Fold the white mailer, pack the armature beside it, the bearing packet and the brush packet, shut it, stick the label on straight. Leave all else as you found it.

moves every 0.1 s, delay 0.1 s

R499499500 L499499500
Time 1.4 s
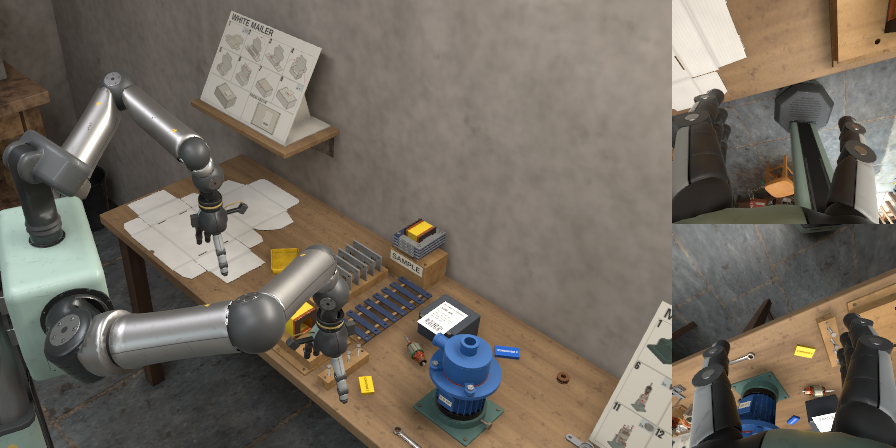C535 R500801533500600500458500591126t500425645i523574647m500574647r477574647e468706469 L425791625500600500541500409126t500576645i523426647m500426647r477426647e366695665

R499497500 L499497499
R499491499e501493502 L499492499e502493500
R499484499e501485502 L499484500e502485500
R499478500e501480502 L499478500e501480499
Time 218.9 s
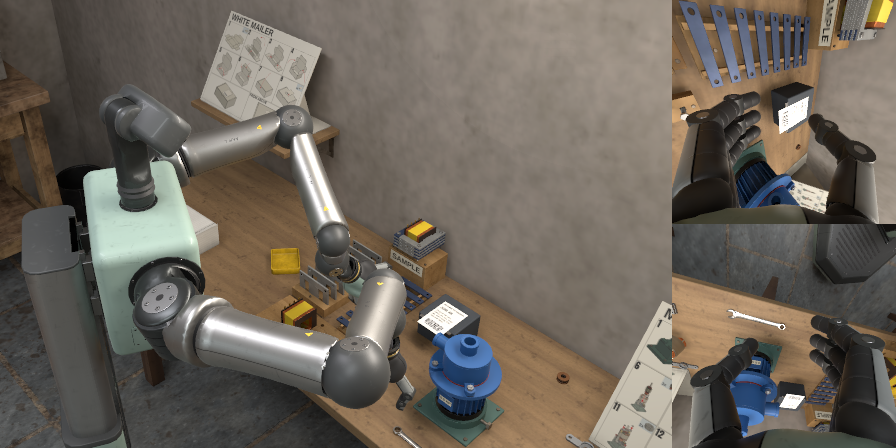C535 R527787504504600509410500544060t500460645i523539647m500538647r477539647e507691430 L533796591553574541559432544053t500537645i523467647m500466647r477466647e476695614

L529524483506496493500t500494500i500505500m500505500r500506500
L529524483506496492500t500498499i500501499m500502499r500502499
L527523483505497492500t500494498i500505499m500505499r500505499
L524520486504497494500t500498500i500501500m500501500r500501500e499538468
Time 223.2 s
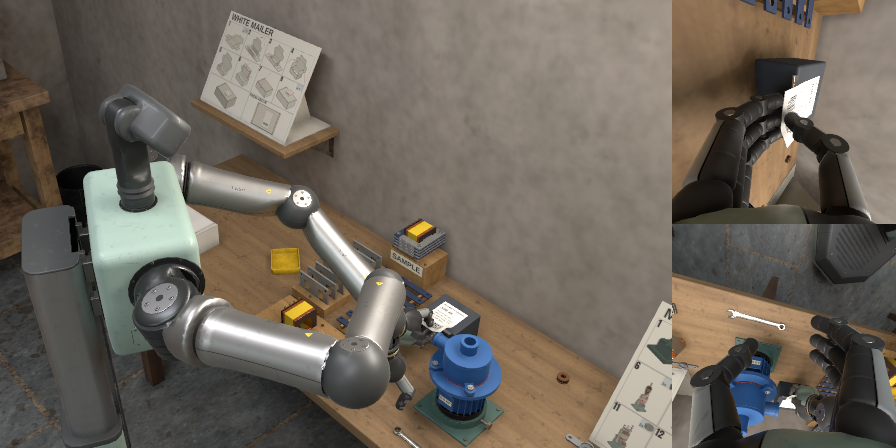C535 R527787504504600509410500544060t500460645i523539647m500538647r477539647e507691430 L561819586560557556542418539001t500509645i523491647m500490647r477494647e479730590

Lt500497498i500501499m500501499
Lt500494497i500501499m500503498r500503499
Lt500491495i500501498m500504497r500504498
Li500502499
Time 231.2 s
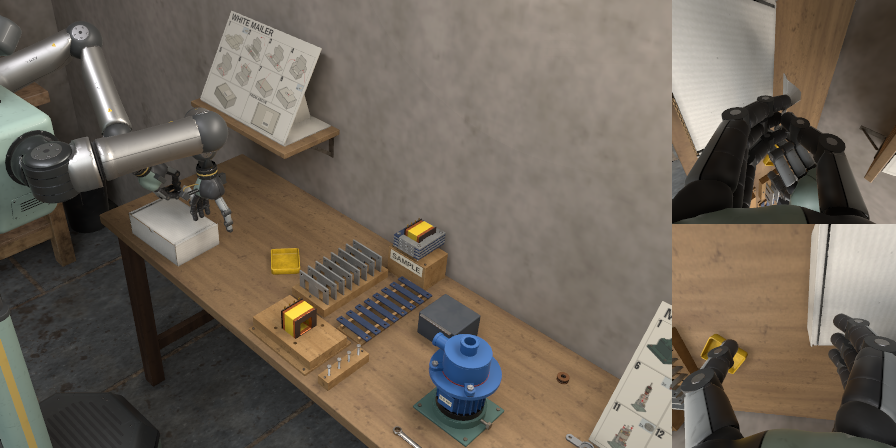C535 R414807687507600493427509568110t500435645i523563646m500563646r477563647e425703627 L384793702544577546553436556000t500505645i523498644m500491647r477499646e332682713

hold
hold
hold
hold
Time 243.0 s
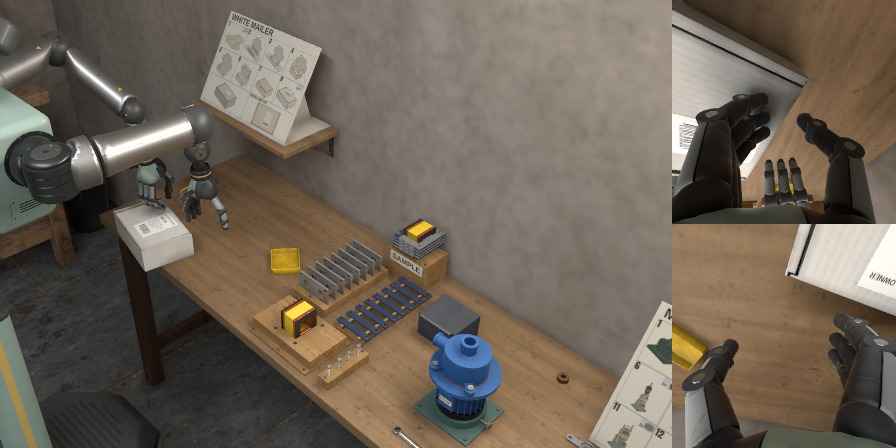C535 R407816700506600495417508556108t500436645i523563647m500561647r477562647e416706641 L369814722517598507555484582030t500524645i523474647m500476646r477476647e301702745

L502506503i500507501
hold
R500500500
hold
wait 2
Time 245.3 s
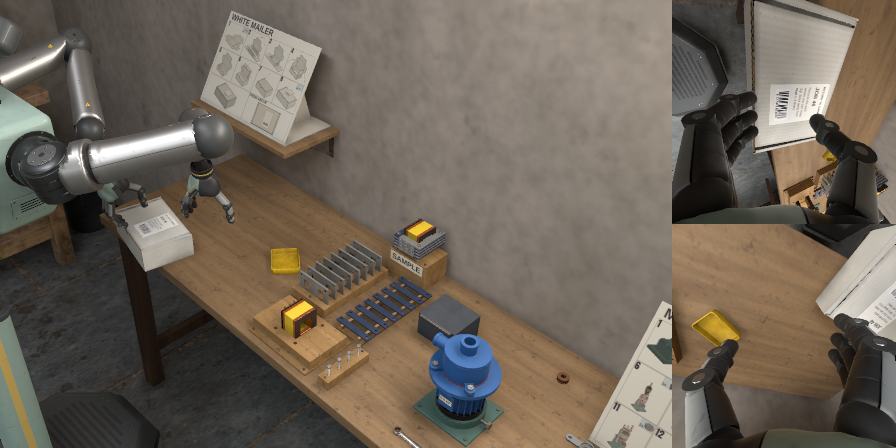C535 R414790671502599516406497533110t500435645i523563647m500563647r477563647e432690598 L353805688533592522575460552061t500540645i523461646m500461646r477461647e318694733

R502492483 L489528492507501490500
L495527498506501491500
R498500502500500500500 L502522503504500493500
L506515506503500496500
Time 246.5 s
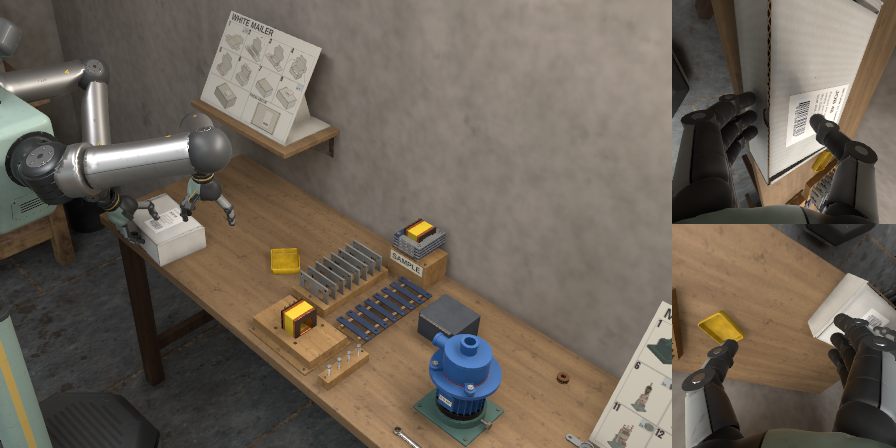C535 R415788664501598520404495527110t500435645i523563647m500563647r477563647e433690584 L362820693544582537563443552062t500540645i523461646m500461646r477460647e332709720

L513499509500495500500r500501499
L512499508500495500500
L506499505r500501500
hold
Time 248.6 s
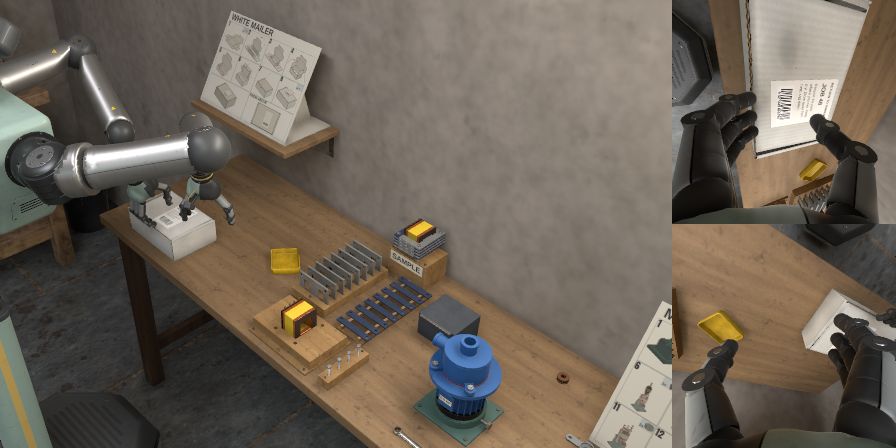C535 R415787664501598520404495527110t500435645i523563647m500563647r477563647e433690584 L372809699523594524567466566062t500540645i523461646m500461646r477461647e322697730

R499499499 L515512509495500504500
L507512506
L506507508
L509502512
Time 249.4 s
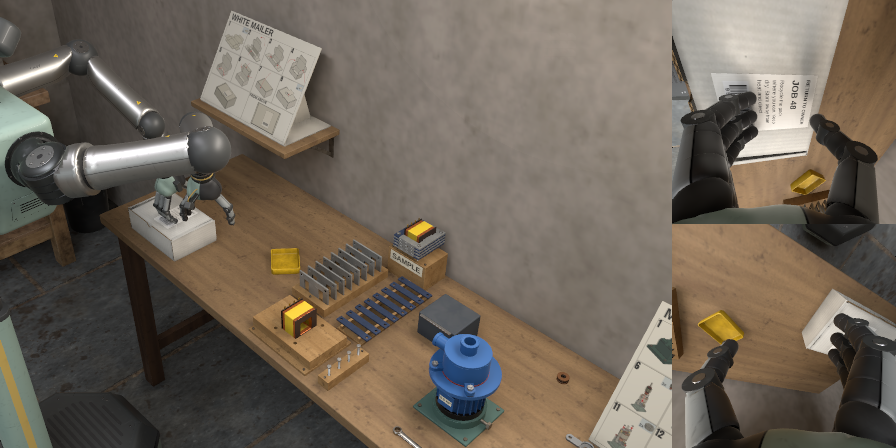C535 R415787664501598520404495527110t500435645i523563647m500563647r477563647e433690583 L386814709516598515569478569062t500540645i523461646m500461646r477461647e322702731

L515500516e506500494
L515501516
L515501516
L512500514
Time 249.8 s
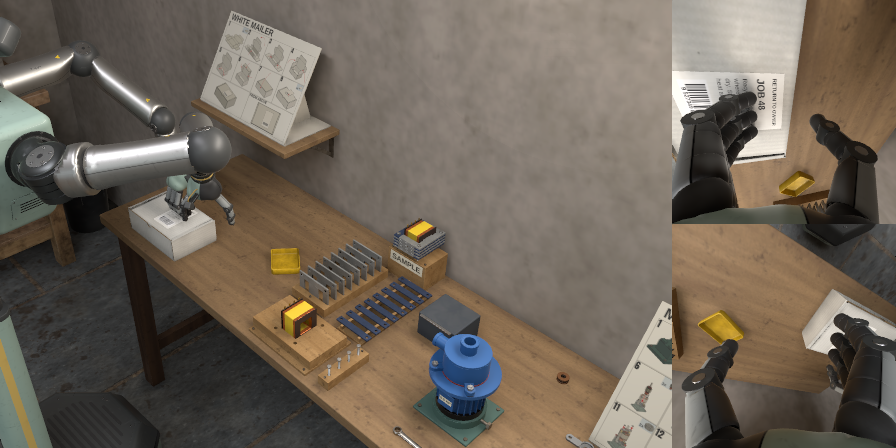C535 R415787664501598520404495527110t500435645i523563647m500563647r477563647e433690584 L393814716516598515569478569062t500540645i523461646m500461646r477461646e324702729

L507501509
hold
hold
hold
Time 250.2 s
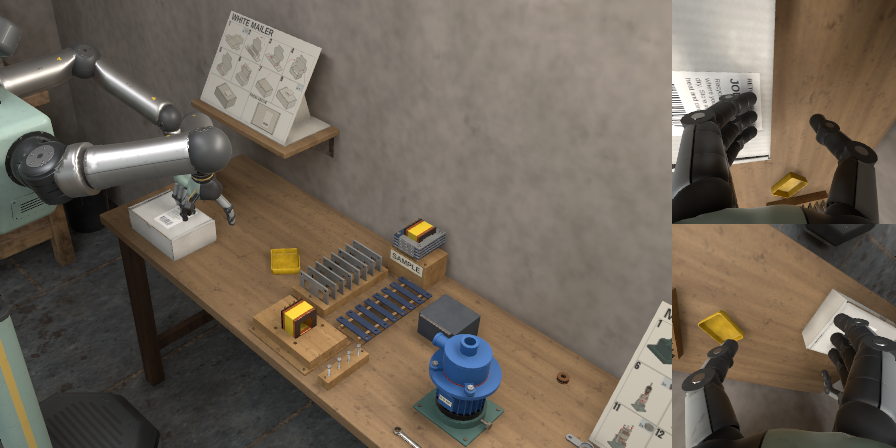C535 R415787664501598520404495527110t500435645i523563647m500563647r477563647e433690584 L397814720516598515569478569062t500540645i523461646m500461646r477460646e325703728

L498496500
L495490499r500502501
L484488492r500501500
L472490484
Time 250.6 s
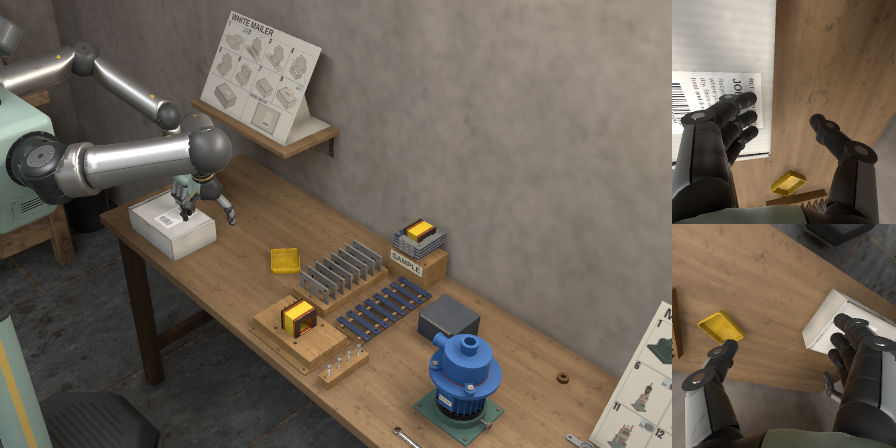C535 R416787664501598520404495527110t500435645i523563647m500563647r477563647e433690584 L396811720516597516569478569061t500540645i523461646m500461646r477461647e324702728

L464495479
L463500477r500499500
L468505480
L475508484e498502502
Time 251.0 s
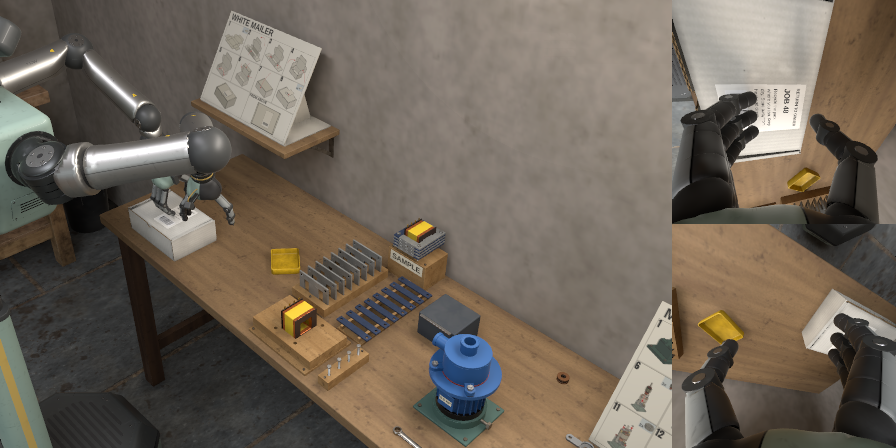C535 R415787664501598520404495527110t500435645i523563647m500563647r477563647e433690583 L381810711517597516569477569061t500540645i523461646m500461646r477461647e318698734

L486510491
L495511497
L503507505
L510501511
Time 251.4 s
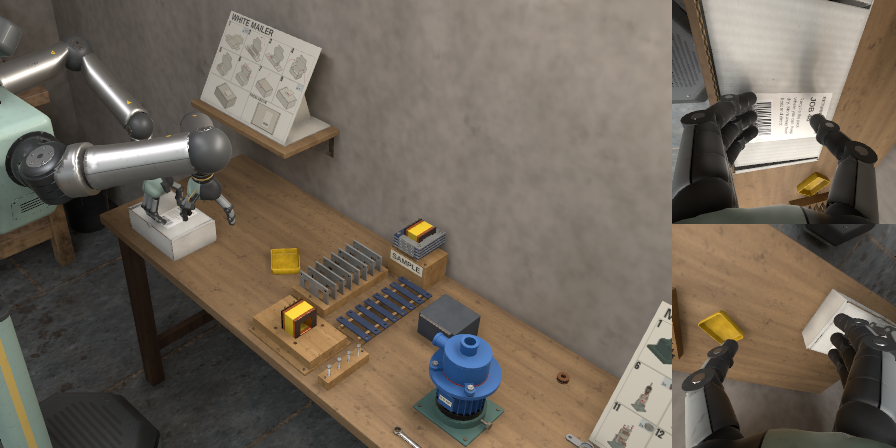C535 R415787664501598520404495527110t500435645i523563647m500563647r477563647e433690583 L377814707516597516569477569061t500540645i523461646m500461646r477461646e318700734

L514501515
L515501517
L516501517
L516501517r500502501
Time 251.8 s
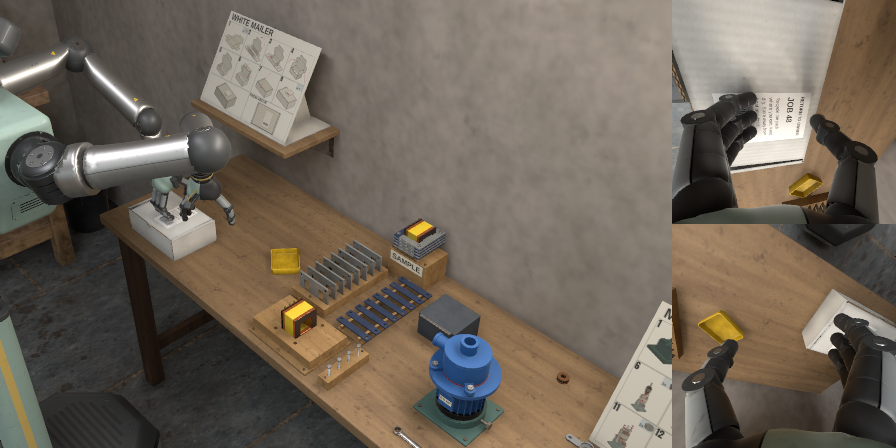C535 R415787664501598520404495527110t500435645i523563647m500563647r477563647e433690584 L383814714516598515569478569061t500540645i523461646m500461646r477459646e318701734

L515502517
L515501518r500503501
L514502517
L513502515r500504501
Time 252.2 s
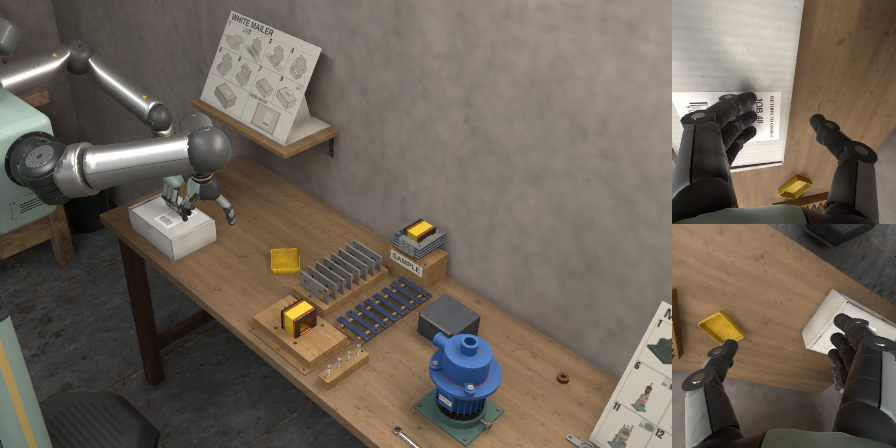C535 R415787664501598520404495527110t500435645i523563647m500563647r477563647e433690584 L390814721516598515569478569061t500540645i523461646m500461646r477460647e320702733

L508502510
Lr500504501
hold
hold
L499496501
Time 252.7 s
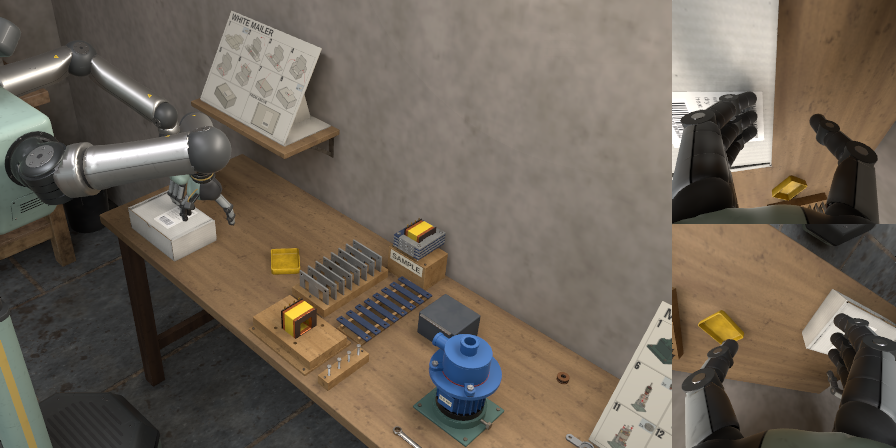C535 R415787664501598520404495527110t500435645i523563647m500563647r477563647e433690584 L393813723516598515569478569061t500540645i523461646m500461646r477460647e321703731

L497489502r500505500
L490482503500498499500r500501500e493485505
L480479505499496499500r500498499
L469480507498495499500
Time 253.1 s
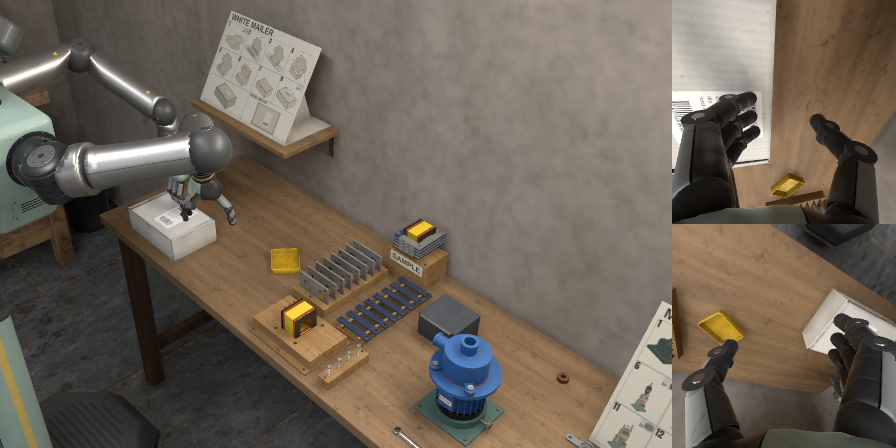C535 R416787664501598520404495527110t500435645i523563647m500563647r477563647e433690584 L392810724516597516568478570061t500540645i523461646m500461646r477464647e319699733

L461483510497493499500
L460484512496492499500
L460485511496492499500
L459484511496492499500
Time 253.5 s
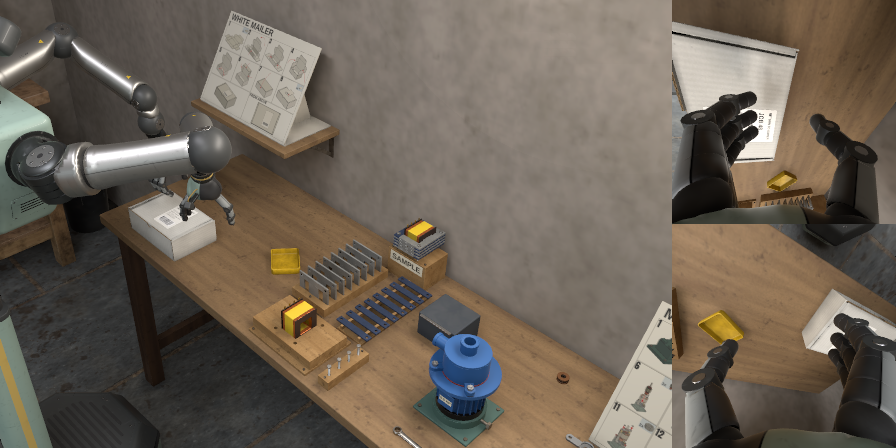C535 R415787664501598520404495527110t500435645i523563647m500563647r477563647e433690583 L377802728516598513561479577061t500540645i523461646m500461646r477461646e305693742

L459485511496492500500
L460485510496493500500e459491513
L459485510497493499500e458491510
L459484511497492499500
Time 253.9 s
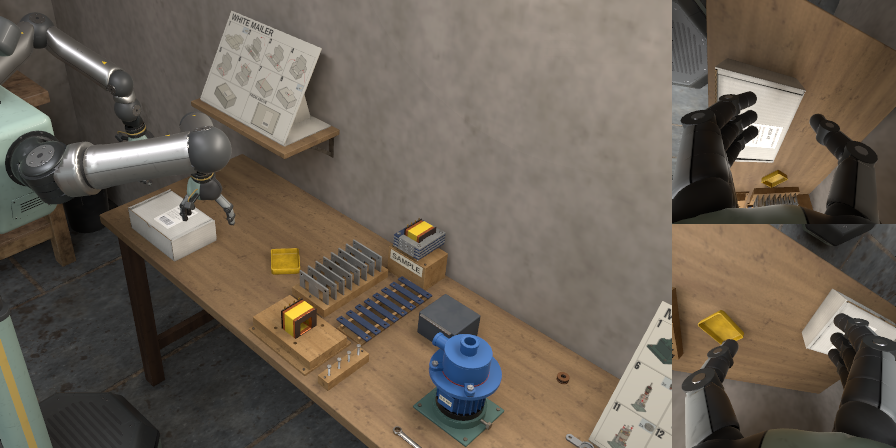C535 R415787664501598520404495527110t500435645i523563647m500563647r477563647e433690583 L359795733517598510551483584061t500540645i523461646m500461646r477461646e286689749

L461485511496492499500
L464486510496493499500
L471489507497494500500
L484493503
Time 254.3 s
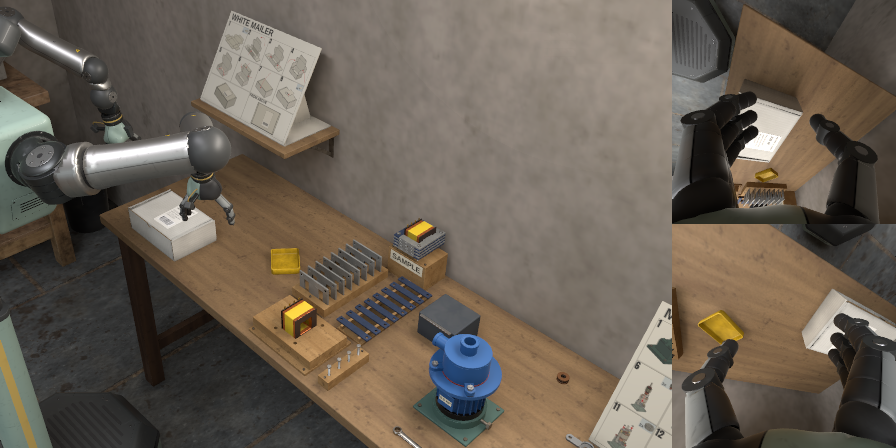C535 R415787664501598520404495527110t500435645i523563647m500563647r477563647e433690583 L342789738518598507540486590061t500540645i523461646m500461646r477461646e265687752

L495498500
hold
hold
hold
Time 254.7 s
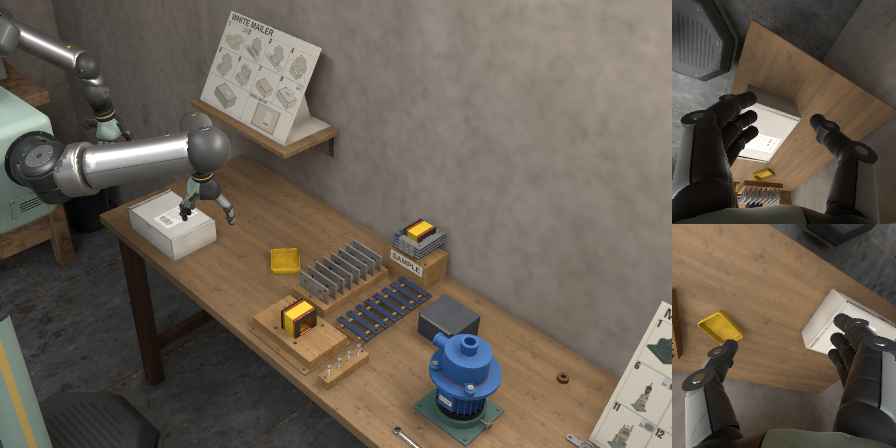C535 R415787664501598520404495527110t500435645i523563647m500563647r477563647e433690584 L339787739517598506538488592061t500540645i523461646m500461646r477461646e260687752

hold
hold
hold
hold
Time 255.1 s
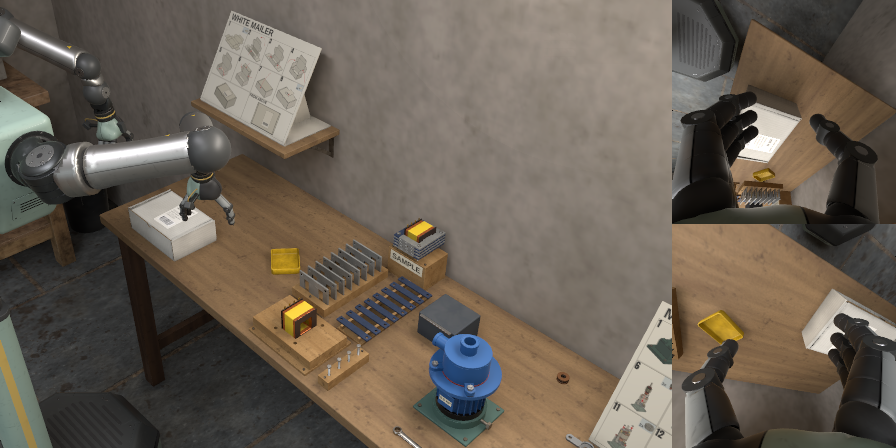C535 R415787664501598520404495527110t500435645i523563647m500563647r477563647e433690583 L339787739517598506538488592061t500540645i523461646m500461646r477461646e260687752

L499499500
hold
hold
hold
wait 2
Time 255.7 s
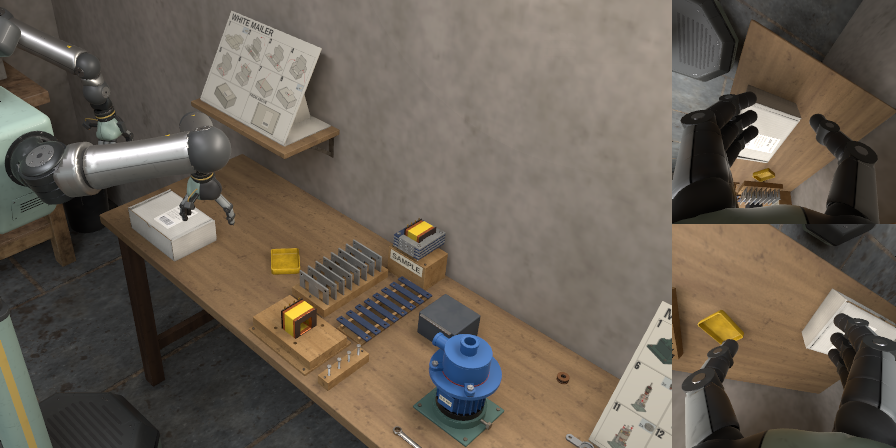C535 R415787664501598520404495527110t500435645i523563647m500563647r477563647e433690583 L338787739517598506538488592061t500540645i523461646m500461646r477461646e260687752

hold
hold
hold
hold
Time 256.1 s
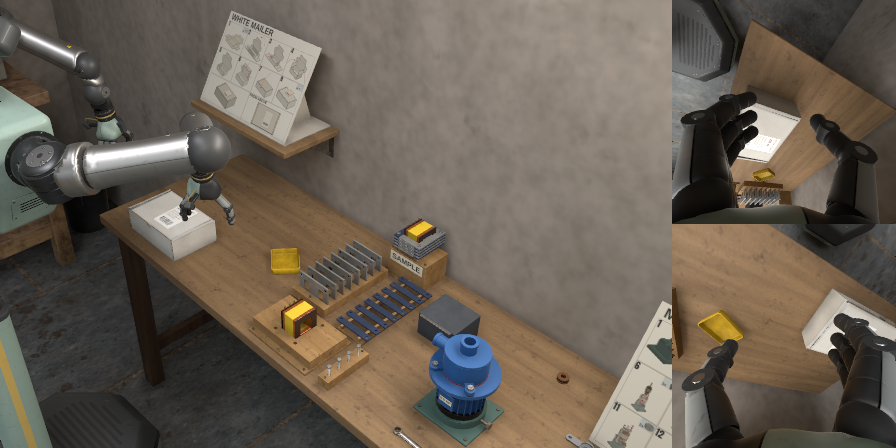C535 R415787664501598520404495527110t500435645i523563647m500563647r477563647e433690583 L338787739517598506538488592061t500540645i523461646m500461646r477461646e260687752

done
